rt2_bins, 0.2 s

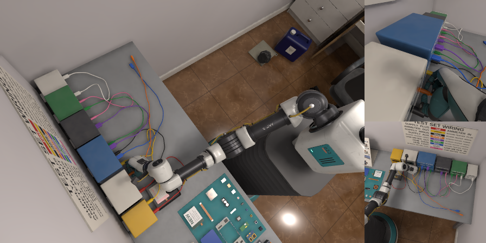R 667 -382 35, 43 18 -89, -1 -98 -20, 6, tips 16 32 107, 18 60 109, 7 45 62, -10 43 56, -22 41 51. Base. Camera 690 -298 1118, -32 -13 -94, -79 59 18

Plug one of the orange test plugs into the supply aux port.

0 128 128 128 128 128 128 239 128 130 127 128 129 127 128 127 131 128 128 130 128 127 130 128 128 128
